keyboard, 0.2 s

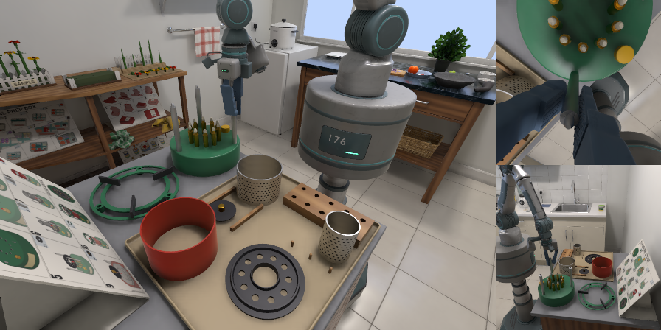R -32 278 689, 0 100 0, 33 0 94, 15. Base. Camera 454, 1 56 83, 100 -2 0

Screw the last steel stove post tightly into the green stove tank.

> d3 s2 e24 x6
